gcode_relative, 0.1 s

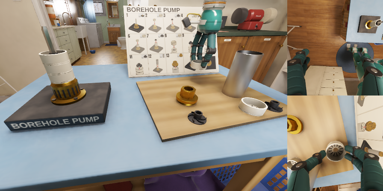R 595 -269 90, 1 0 -100, 99 -13 1, 46, tips 0 -31 145, 12 32 146, -12 31 147. L 342 508 492, 0 0 -100, 0 -100 0, 126, tips 0 75 145, 12 -74 147, -12 -74 147. Base. Head -8 31. Camera 189 -12 207, 85 -11 -52, -13 -99 0

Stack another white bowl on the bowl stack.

T1 G91 G1 X-6.5 Y24.8 Z10.3 A-0.1 B0.0 C0.5 S31.1
